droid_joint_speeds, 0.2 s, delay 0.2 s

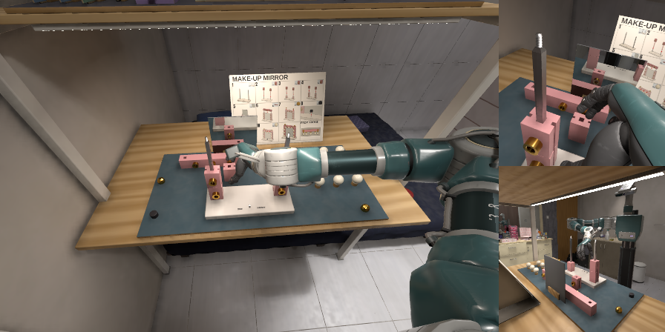R joints 90 61 -104 125 -153 50 -68, 550 -101 162, 28 45 -85, 96 -22 20, 66, tips 15 6 124, 24 88 126, 7 87 125, -10 40 66, -22 39 60. Torso joints 650. Base. Head -17 45. Camera 131 -28 595, 68 -21 -71, -29 -96 0

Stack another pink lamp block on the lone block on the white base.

[-0.06, -0.12, 0.04, 0.08, -0.08, 0.18, 0.12, 0.31, 0.000, 0.000, 0.000, 0.000, 0.000, 0.000, 0.000, 0.000, 0.000, 0.000, 0.000, 0.000, 0.000, 0.000, 0.000, 0.000, 0.029, -0.050, 0.00, 0.00, 0.00]
